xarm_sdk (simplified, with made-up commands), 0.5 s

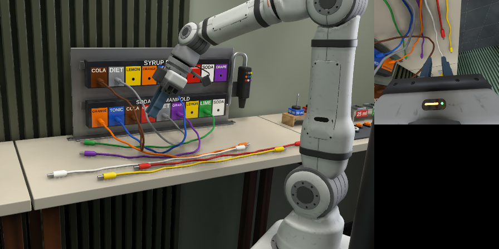R 499 51 153, 31 39 -87, -79 62 0, 24. Base. Camera -145 845 421, 53 -80 -28, -82 -57 5
arm.set_servo_cartesian([498.7, 51.1, 152.9, 180.0, 29.9, -128.0])
arm.set_gripper_position(185)
base.move(0.0, 0.0, 0.0)

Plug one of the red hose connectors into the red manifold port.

arm.set_servo_cartesian([488.6, 82.4, 61.3, 180.0, 29.8, -117.7])
